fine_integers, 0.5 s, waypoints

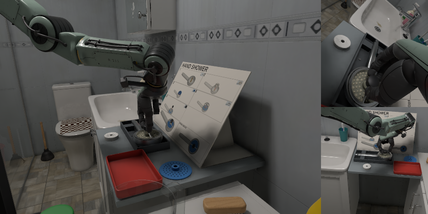R 662 17 75, 0 0 -100, -40 91 0, 21, tips 19 34 148, 31 75 150, 7 74 149, -13 51 67. Base. Camera 826 -662 342, -16 95 -28, 99 16 -2
66197,1671,7522,-6476,30693,37,2110,1890,3410,14791,3083,7495,14956,733,7365,14927,-1344,5080,6742,0,0,0

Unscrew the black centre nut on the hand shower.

66139,1616,8043,-1184,31382,30,2364,1900,3285,14780,3077,7691,14968,734,7457,14925,-1345,5026,6737,-2,0,0
